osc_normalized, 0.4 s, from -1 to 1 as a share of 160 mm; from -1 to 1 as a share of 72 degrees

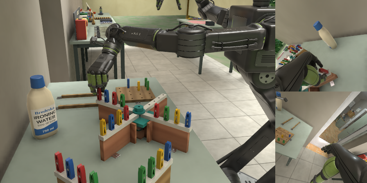R 353 -383 383, 0 0 -100, 100 0 0, 96, tips 15 -12 123, 21 106 124, 4 106 125, -13 107 122, -28 104 102. L 663 218 124, -2 5 -100, -51 -86 -3, 13, tips 15 -27 124, 15 -66 125, 6 -43 74, -10 -40 65, -21 -39 58. Base. Camera 506 1062 464, 1 -93 -38, -100 -2 0

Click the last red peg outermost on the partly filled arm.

[0.000, -0.002, -0.001, 0.000, 0.000, 0.000, -1.00, 0.000, 0.000, 0.000, 0.000, 0.000, 0.000, 0.000, 0.000, 0.000, 0.000, 0.000, 0.000, 0.000, 0.000, 0.000, 0.006, -0.001, 0.011, -0.037, -0.019, -0.105, 0.80, 0.003, -0.018, -0.003, 0.001, 0.019, -0.003, 0.001, 0.005, -0.006, 0.000, 0.000, 0.000, -0.002, 0.000, 0.010, 0.000, 0.000, 0.000]
